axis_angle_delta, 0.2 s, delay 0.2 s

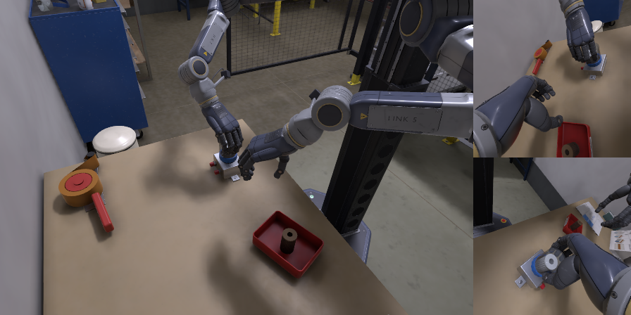R 440 -18 886, 0 -1 -100, -47 88 -1, 47, tips 14 18 124, 22 80 125, 4 80 125, -12 73 122, -27 75 109. L 420 208 974, 0 -1 -100, -83 56 -1, 47, tips 15 -16 124, 21 -78 125, 4 -78 125, -12 -79 122, -28 -81 109. Base. Camera 648 656 1471, -25 -70 -67, -94 33 1

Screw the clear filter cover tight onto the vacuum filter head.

right position: -0.3 0.1 -0.3; rotation: 0.00 -0.01 -1.00 38.2; gripper: 3.2; thumb: 0.4 4.1 -1.4; index: -0.1 -2.5 -0.5; middle: 0.1 -1.4 -0.3; ring: 0.0 0.0 0.0; little: 0.0 0.0 0.0
left position: 0.0 0.0 0.0; gripper: 4.7; thumb: 0.0 0.0 0.0; index: 0.0 0.0 0.0; middle: 0.0 0.0 0.0; ring: 0.0 0.1 0.0; little: 0.0 0.0 0.0
base: 0.0 0.0 0.0
